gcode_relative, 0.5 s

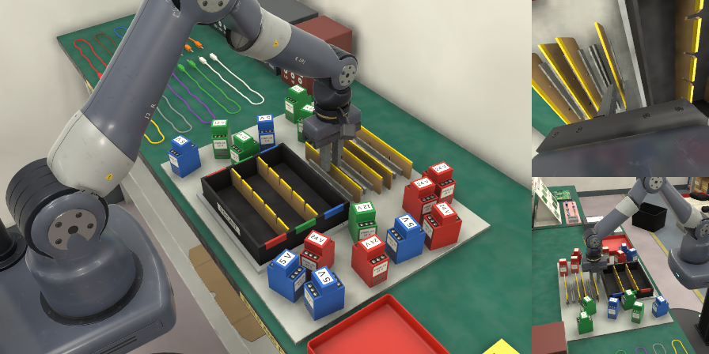R 580 64 60, 0 1 -100, -100 -2 0, 17. Base. Camera 81 -622 756, 34 68 -65, 86 -50 -7

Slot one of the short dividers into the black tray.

G91 G1 X-0.1 Y0.4 Z-8.9 A-0.2 B0.2 C0.1 S16.9
